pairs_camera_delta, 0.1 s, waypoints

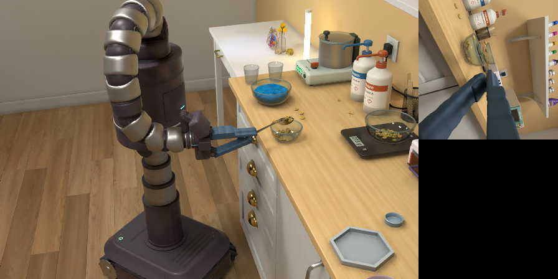R 135 -19 1566, 100 -9 5, -4 -80 -60, 3. Camera 831, -5 -87 -50

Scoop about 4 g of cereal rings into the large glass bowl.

position x=+14 y=-4 z=-4 rotation rx=+0.1 ry=-0.1 rz=+0.1 grip=-3
